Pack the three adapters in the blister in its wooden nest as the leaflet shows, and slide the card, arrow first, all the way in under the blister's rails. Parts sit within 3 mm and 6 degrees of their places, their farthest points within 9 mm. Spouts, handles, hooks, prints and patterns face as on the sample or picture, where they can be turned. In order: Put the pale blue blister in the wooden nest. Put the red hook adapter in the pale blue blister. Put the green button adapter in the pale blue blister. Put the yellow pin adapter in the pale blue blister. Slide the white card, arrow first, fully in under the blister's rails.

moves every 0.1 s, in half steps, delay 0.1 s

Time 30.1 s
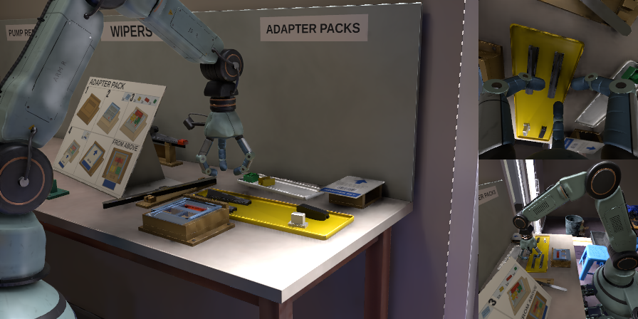C514 R490590568500600500578500563045t500470632i526515633m474515633e434484513

R538500598500448500500
R540500599502448501500
R538502598502450501500
R534508591501452498500
R531516581501456498500
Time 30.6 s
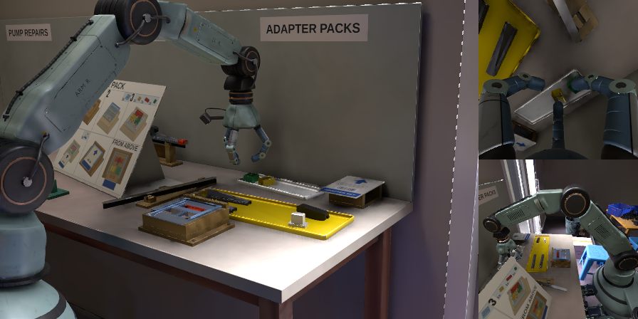C514 R500591595499600499539501592045t500470632i526515633m474515633e445500530

R520526553503472499500
R509534522
R504524506503498499500
hold
R500500500500500500500
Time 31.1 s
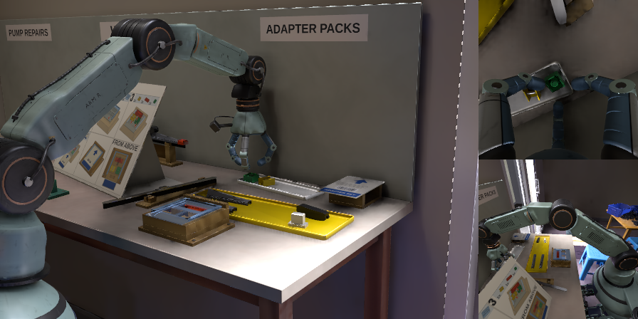C514 R503597604500600500522500598045t500470632i526515633m474515633e450513539

hold
hold
R500514500500496500500
R500528500500494500500
R500534500500492500500
R500528500500492500500
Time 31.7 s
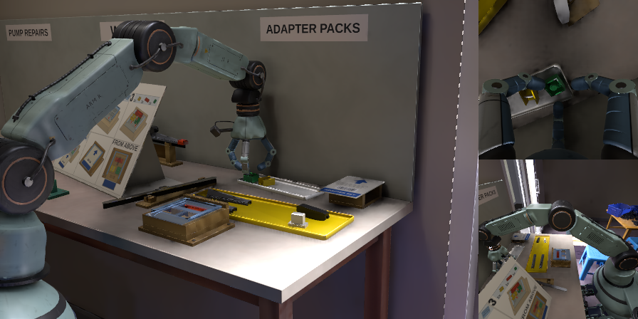C514 R503601604500600500519500598045t500470632i526515633m474515633e450514539

R500516500
hold
hold
hold
Rt500509500i491495500m505497499
hold
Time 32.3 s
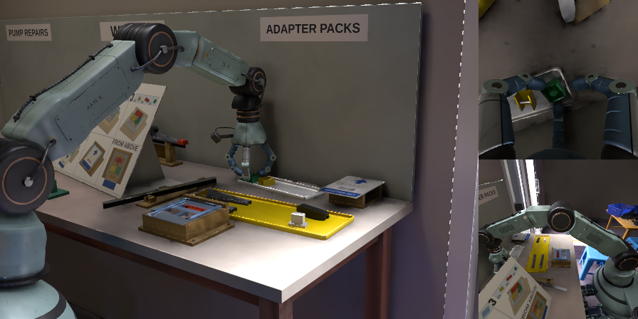C514 R503604604500600500516500599044t500470632i526515633m474515633e451516540

Ri495497500m505497500
Rt500499500m501500500
Rt500500499i498499498m503498498
Rt500502498i496498497m504496497
hold
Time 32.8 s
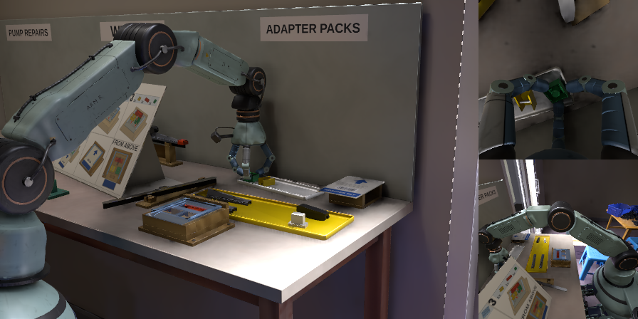C514 R503604604500600500516500599031t500476632i518511632m479513632e451516540

Rt500503499i497498499m504496498
hold
hold
Rt500504498
R500492500
R500474500
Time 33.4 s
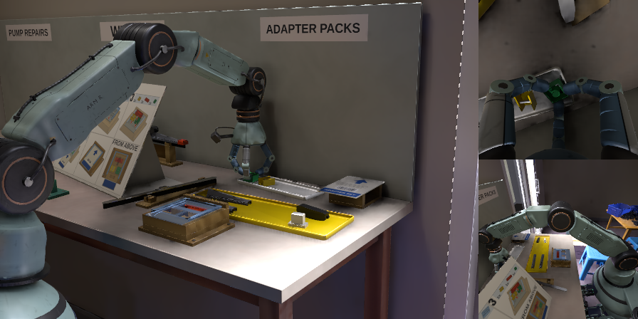C514 R503604604500600500516500599028t500476632i515508630m479513632e451516540

R498452495
R496432489
R488436467
R476458436499500497500
R469480415500500496500
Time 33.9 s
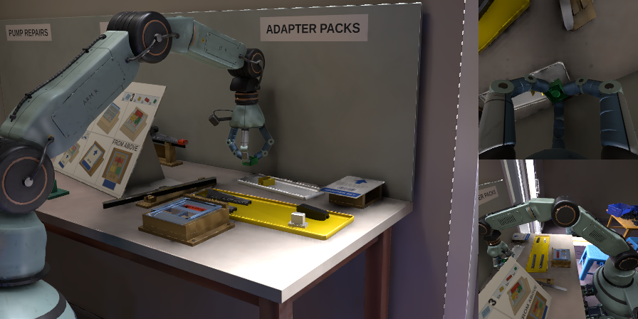C514 R502591601500600500516500599028t500476632i515508630m479514632e448508535

R466492409500498496500m503495498
R465498406500498496500
R464500403
R463500405499500497500
R465502406497500496500
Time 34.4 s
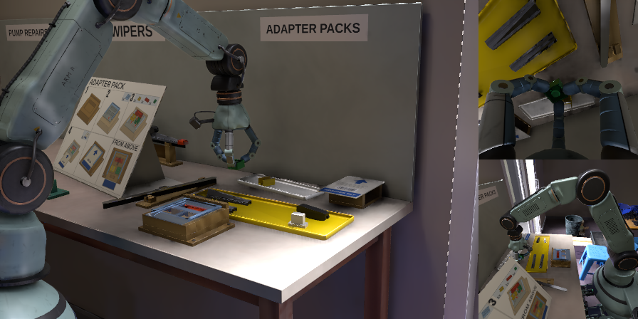C514 R493588576505600501515498599028t500476632i515508630m479513632e437488518

R465502406497500496500
R465500406499500497500
R465500406500500496500
R465500406
R465500406497498496500m502494498
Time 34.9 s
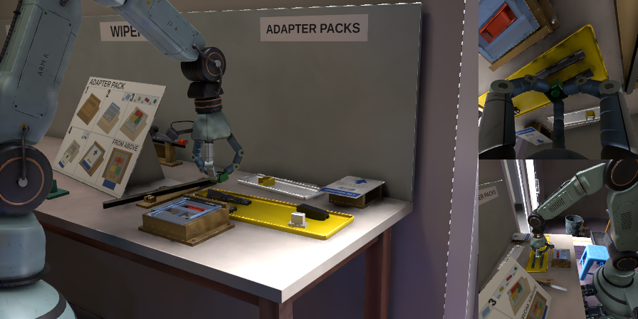C514 R484589550509600501515497599028t500476632i515508630m479513632e424476502

R465500406497498496500
R465500406499500497500
R464500408499500497500
R469502419497500496500
R474508435499500497500
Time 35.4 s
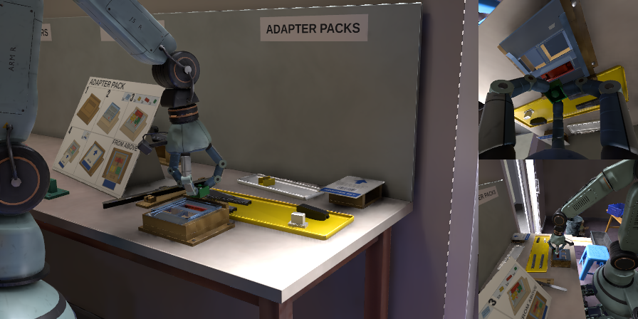C514 R474588524513599502514497599028t500476632i515508630m478513633e408471489

R484516456499500497500
R494524477498500499500
R499520493
R500510500
hold
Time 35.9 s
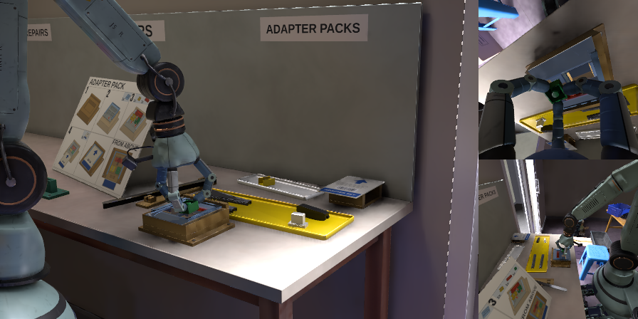C514 R470593514514599501514497599028t500476632i515508630m478512633e404470487

hold
hold
R499502502500496500500
R499506502500492500500
R499508502
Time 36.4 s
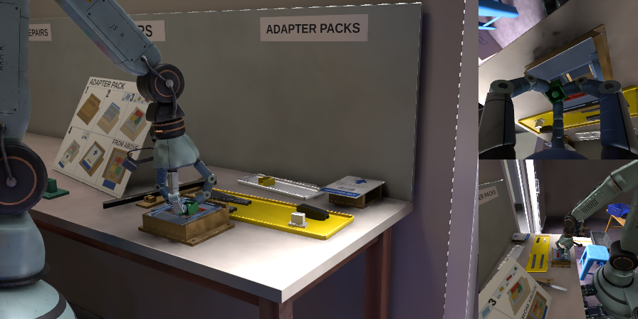C514 R470593514514599501512497599028t500476632i515508630m478512633e404470487

R499508502
R496506500
R494502499
R498504499499498506500
R503508499498498513500
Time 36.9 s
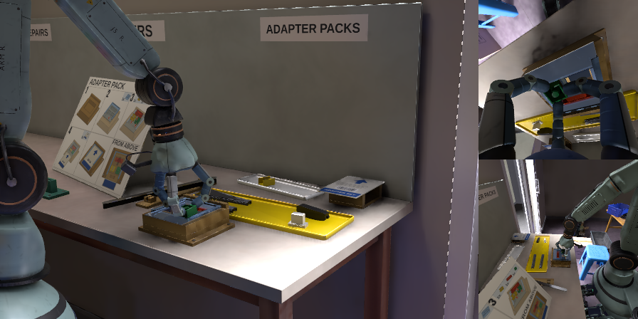C514 R469595514514599501510497599028t500476632i515508630m477512633e405470487

R506510501497500519500
R505508503498500521500m505495497
R504506502
R500502500500500504500
hold
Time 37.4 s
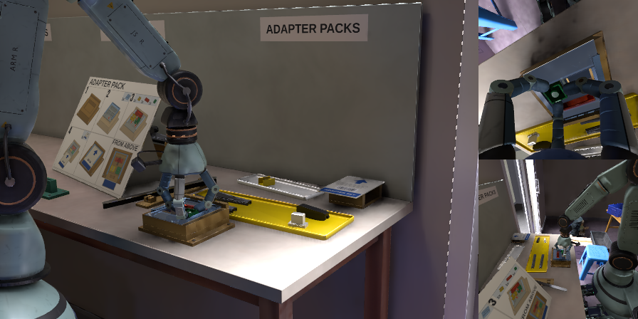C514 R470597514500600500510500600028t500476632i515508630m478512632e413472491

hold
Rt500502499m503496498
Rt500501500m501499500
Rt500499500i501501500m499501500
Rt500497500i503502500m497502500
Rt500494500i505503500m495503500
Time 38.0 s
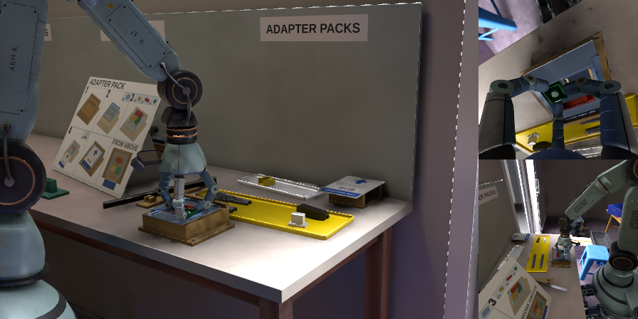C514 R470597514500600500510500600028t500476633i515508630m478512632e413472492

Rt500494500i509505502m493504502
Rt500497500i508505502m494504502
Rt500498500m495503502
R500500500t500499500i503502501m495503502
R502486501t500499501i501500500m501499500
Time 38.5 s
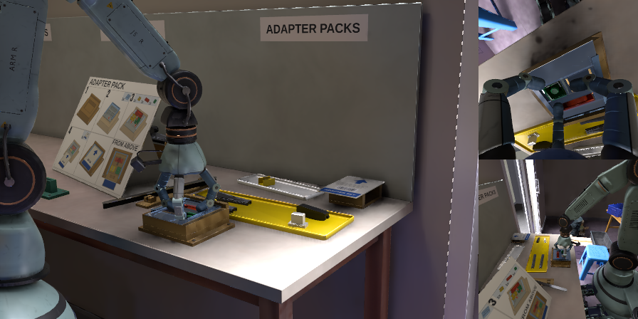C514 R470597514500600500510500600045t500469633i524514632m472516633e413472491

R504470504t500502500i497498499m505497498
R515470523i496498498m507496497
R526478547
R540490567498498499500t500499500i503502501m499501501
R549496581t500499500
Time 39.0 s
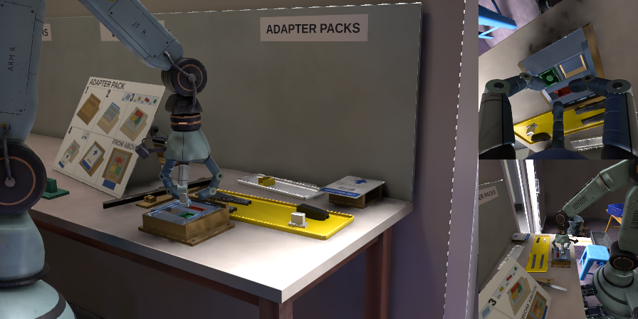C514 R473591520500600500510500600039t500471633i522513631m476514631e413472491

R551500586500498500500
R551500586i502501501
R549500585
R549500585503498499500
R551500586
